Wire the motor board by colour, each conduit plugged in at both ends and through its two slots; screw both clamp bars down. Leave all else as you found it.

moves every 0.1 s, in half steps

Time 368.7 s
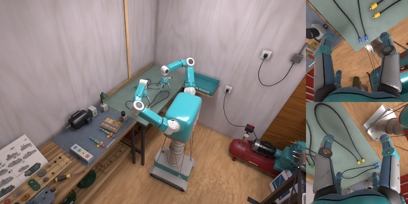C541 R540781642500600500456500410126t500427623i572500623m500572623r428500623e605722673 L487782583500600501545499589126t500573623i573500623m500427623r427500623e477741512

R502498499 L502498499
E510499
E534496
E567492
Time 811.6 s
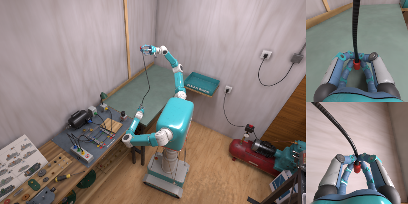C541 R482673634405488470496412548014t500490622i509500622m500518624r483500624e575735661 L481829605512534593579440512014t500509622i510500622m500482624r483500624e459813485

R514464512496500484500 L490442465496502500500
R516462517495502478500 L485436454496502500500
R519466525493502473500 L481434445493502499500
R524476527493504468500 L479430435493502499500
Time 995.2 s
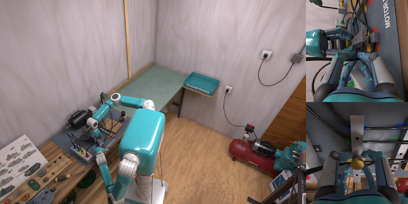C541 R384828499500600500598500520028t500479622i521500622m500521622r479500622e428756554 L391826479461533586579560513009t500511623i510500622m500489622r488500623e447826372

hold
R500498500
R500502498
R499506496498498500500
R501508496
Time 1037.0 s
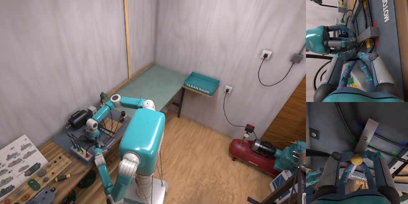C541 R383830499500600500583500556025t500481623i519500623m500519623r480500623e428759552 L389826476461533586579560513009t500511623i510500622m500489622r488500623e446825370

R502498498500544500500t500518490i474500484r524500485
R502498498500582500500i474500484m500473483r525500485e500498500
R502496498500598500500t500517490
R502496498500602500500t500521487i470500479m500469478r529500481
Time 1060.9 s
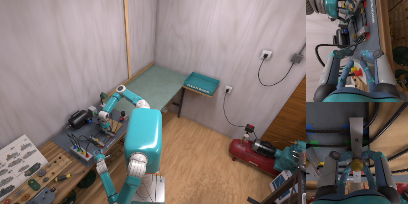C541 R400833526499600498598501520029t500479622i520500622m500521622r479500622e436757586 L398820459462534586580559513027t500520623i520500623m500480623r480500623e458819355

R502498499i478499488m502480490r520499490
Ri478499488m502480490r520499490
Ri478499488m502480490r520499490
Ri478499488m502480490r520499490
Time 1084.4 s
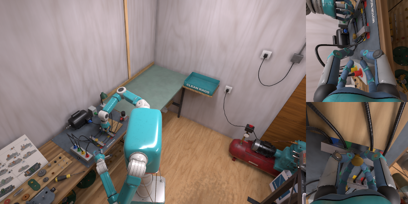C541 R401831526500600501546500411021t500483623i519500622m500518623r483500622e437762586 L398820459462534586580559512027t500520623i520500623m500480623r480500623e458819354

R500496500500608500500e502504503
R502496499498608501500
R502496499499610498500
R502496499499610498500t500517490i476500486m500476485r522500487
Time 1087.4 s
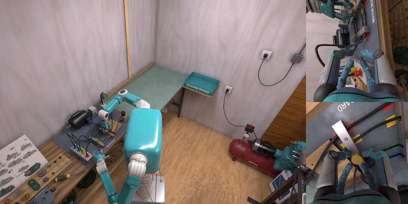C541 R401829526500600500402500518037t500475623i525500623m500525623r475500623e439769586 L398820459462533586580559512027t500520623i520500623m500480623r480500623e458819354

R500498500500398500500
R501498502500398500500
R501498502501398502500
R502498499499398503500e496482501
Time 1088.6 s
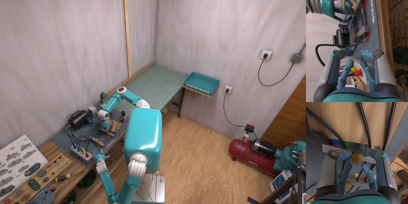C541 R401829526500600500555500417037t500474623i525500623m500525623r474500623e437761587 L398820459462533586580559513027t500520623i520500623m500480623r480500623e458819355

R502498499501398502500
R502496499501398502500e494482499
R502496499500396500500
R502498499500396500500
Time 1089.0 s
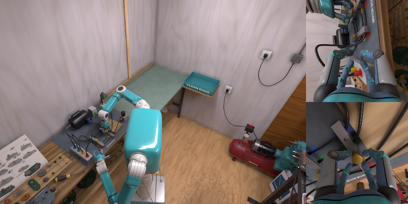C541 R401829526500600500598500480037t500474623i525500623m500525623r474500623e436758586 L398820459462534586580559513027t500520623i520500623m500480623r480500623e458820355

R503498501500398500500
R503498501500402500500t500504500i497500500m500497500r504500500
R500502500498424501500i491500500m500496500
R500508500498452501500t500505500r505500500
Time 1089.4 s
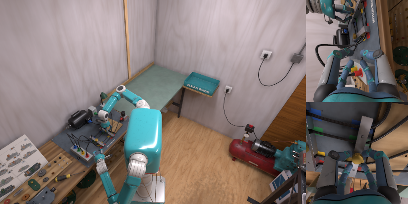C541 R401830525500600500588500547033t500477623i523500623m500524623r476500623e436757586 L398820459462533586580559513027t500520623i520500623m500480623r480500623e458820355

R503506501500478500500t500505500i496500500m500496500r505500500
Rt500504500i501500500m500496500r505500500
R502498499t500504500i501500500m500496500r505500500
Rt500501500i499500500r502500500
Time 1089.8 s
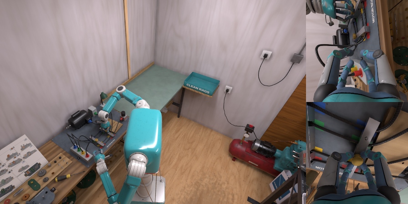C541 R401831526500600500583500555025t500481623i521500623m500520623r481500623e436757586 L398820459462533586580559513027t500520623i520500623m500480623r480500623e458820355

R502498499500506500500t500510495i483500493m500485493r515500493
R502498499500544500500t500518490i472500484m500475485r525500484
R500498500500586500500t500520488i471500482m500473483r526500482
R502496499500606500500r526500483
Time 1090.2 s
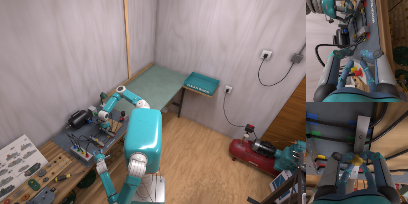C541 R401831526500600500597500525021t500483622i518500622m500518622r483500622e436759586 L398820459462534586580559512027t500520623i520500623m500480623r480500623e458820355

R502496499500610500500t500520487i470500480m500472481r528500481
R502496499500610500500t500522486i467500477m500469478r530500478e503508501
R502496499500606500500t500524485i466500475m500467476r532500476
R502496499500580500500t500524484i465500474m500467475r533500475
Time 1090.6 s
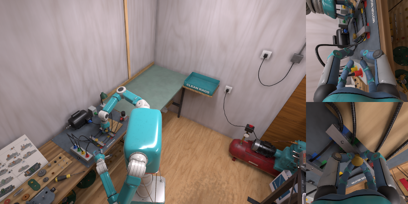C541 R401831526500600500590500456021t500483622i518500622m500518622r484500622e437761586 L397820459462534586580559512027t500520623i520500623m500480623r480500623e458819355

R504498499500488500500
R503496501500460500500i464500473 L502496499
hold
hold
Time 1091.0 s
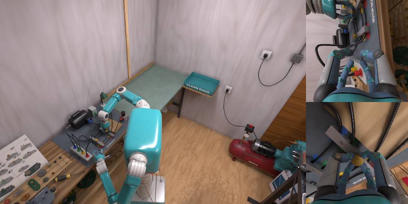C541 R401831526500600500588500453020t500484622i518500622m500518622r484500622e437761586 L398820459462534586580559513027t500520623i520500623m500480623r480500623e458819354

hold
R503498501500508500500
R503498501500514500500
R503496501500518500500
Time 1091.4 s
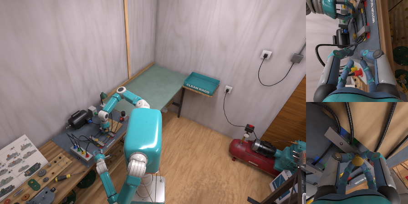C541 R401831526500600500584500446020t500484622i518500622m500518622r484500622e437761586 L397820459462534586580559512027t500520623i520500623m500480623r480500623e458819354

R504496499500518500500
R504496499500518500500m501466474r532500476
R504496499500518500500
R503498501500516500500
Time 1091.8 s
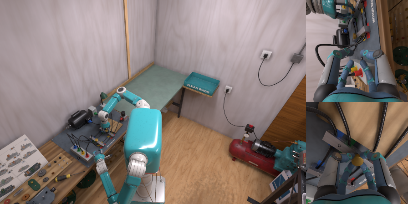C541 R401831526500600501577500437020t500483622i518500622m500518622r484500622e437761586 L397820459462534586580559512027t500520623i520500623m500480623r480500623e458819354

R502498499500512500500
R502496499500500500500i464500472m501466474
Rm501466474
Rm501466474
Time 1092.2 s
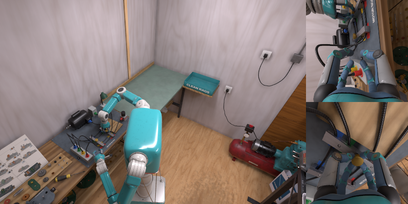C541 R401831526500600501578500437020t500483622i518500622m500518622r484500622e437762586 L398820459462534586580559512027t500520623i520500623m500480623r480500623e458819354

Rm501466474
Rm502466474
Rt500521487i468500477m501470479r528500481
R503496501500498500500t500509495i485500492m501486493r513500493 L506494488
R503494501500494500500t500499500i500500501m500500501r500500501 L509488474
R502486499500496500500t500498500i502500500m500502500r499500500 L512484468
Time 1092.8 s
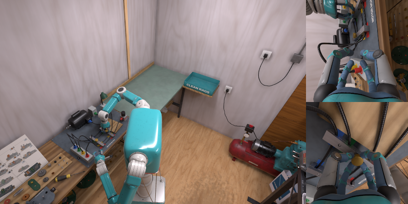C541 R401831526500600501580500440024t500481622i519500623m500519623r482500623e437761586 L399818455461534586580559513027t500520623i520500623m500480623r480500623e459818352

R502476499500498500500t500498500i503500500m500503500r498500500 L511482466
R503462501t500497499i503500499m500504499r497500499 L509478464
R503450501t500498500i502500500m500502500 L508472463
R510442500500508500500t500489501i510500501m500511501r488500501 L507468464
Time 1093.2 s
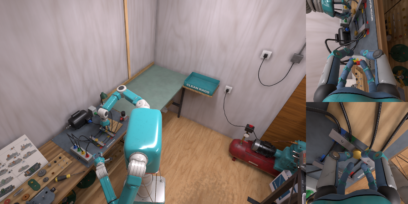C541 R401822526500600500580500439029t500479622i522500623m500522622r480500622e437758587 L400814447461534586580559513027t500520623i520500623m500480623r480500623e460814344

R522438500500516500500t500485501i514500500m500515501r484500501 L504466463
R537440501500528500500i513500500r485500501 L503464462
R547440501500538500500t500492500i509500500 L503462462
R554442501500540500500 L505474475
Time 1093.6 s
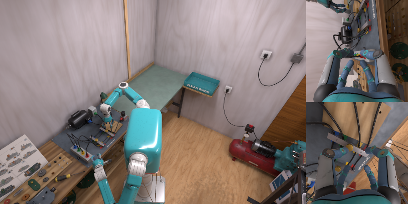C541 R410809526500600500563501423058t500464623i535500623m500536623r465500623e440751590 L401806439461534586580559512027t500520623i520500623m500480623r480500623e460807336

R556444503500542500500
R557446505499542498500 L500496500
R557444505499542498500
R557446505500542500500
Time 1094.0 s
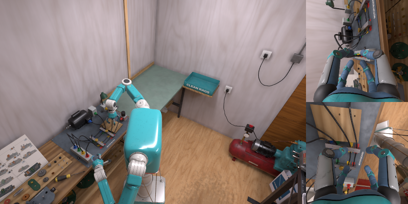C541 R422797527499600500536500407059t500464623i536500623m500536623r464500623e447743594 L401806439462533586580559513027t500520623i520500623m500480623r480500623e461806334

R554450504500540500500e527480515
R537464504499526498500e515514511
R517484503499510498500e502532503
Re497524499
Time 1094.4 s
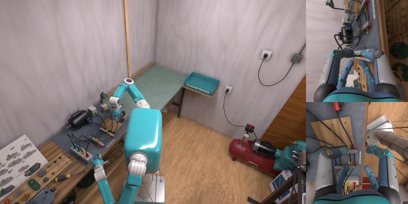C541 R428791527499600500520500402059t500464623i536500623m500536623r464500623e450743596 L401806439462534586580559513027t500520623i520500623m500480623r480500623e461806334

hold
R500496500500500500500
hold
hold
hold
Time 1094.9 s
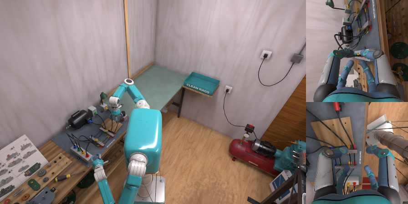C541 R428791527500600500520500402059t500464623i536500623m500536623r464500623e450744596 L401806439461533586580559513027t500520623i520500623m500480623r480500623e460807334

L502500499
R502498499 L501500497
hold
L500498500
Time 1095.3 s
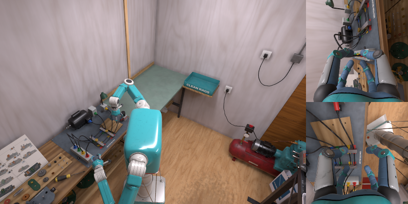C541 R428791527500600500520500402059t500464623i536500623m500536623r464500623e450744596 L401806438462533586580559513027t500520623i520500623m500480623r480500623e460806334

hold
hold
hold
hold
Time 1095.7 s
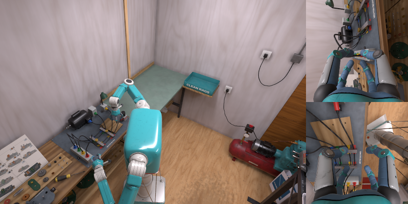C541 R428791527500600500520500402059t500464623i536500623m500536623r464500623e450744596 L401806439461534586580559513027t500520623i520500623m500480623r480500623e460806334

hold
hold
hold
hold
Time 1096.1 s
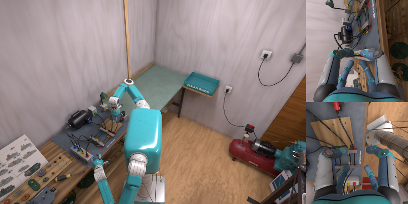C541 R428791527500600500520500402059t500464623i536500623m500536623r464500623e450744596 L401806439461534586580559513027t500520623i520500623m500480623r480500623e460806334

done
